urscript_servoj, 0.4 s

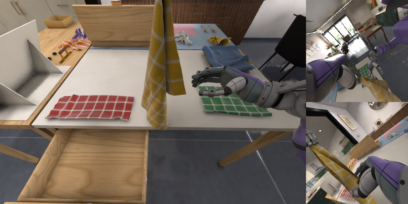R joints 27 48 9 130 102 -48 45, 422 -129 1036, -10 98 -18, 99 10 0, 39, tips 15 20 124, 21 74 125, 4 74 125, -12 75 121. L joints 143 25 -66 77 123 -84 -23, 472 -14 1258, 3 -14 -99, -3 99 -14, 0, tips 16 -43 122, 22 -56 126, 4 -54 124, -13 -51 122. Torso joints 376. Base. Head 0 50. Camera 180 0 1251, 64 0 -77, 0 -100 0
servoj([0.4779, 0.8403, 0.1580, 2.2656, 1.7824, -0.8342, 0.7868]) # right
rq_move(150) # right
set_thumb([0.015, 0.020, 0.124]) # right
set_index([0.021, 0.074, 0.125]) # right
set_middle([0.004, 0.074, 0.125]) # right
set_ring([-0.012, 0.075, 0.121]) # right
servoj([2.4945, 0.4434, -1.1582, 1.3408, 2.1539, -1.4691, -0.3959]) # left
rq_move(255) # left
set_thumb([0.016, -0.043, 0.122]) # left
set_index([0.022, -0.056, 0.126]) # left
set_middle([0.004, -0.054, 0.124]) # left
set_ring([-0.013, -0.051, 0.122]) # left
set_torso([0.376])
set_base([0.000, 0.000, 0.0000])
set_head([-0.0015, 0.8721])

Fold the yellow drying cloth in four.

servoj([0.4734, 0.8423, 0.1340, 2.3093, 1.7239, -0.7958, 0.8482]) # right
rq_move(162) # right
set_thumb([0.015, 0.021, 0.124]) # right
set_index([0.021, 0.073, 0.125]) # right
set_middle([0.004, 0.073, 0.125]) # right
set_ring([-0.012, 0.073, 0.121]) # right
set_thumb([0.017, -0.057, 0.116]) # left
set_index([0.020, -0.045, 0.121]) # left
set_middle([0.004, -0.050, 0.122]) # left
set_head([0.0004, 0.8694])
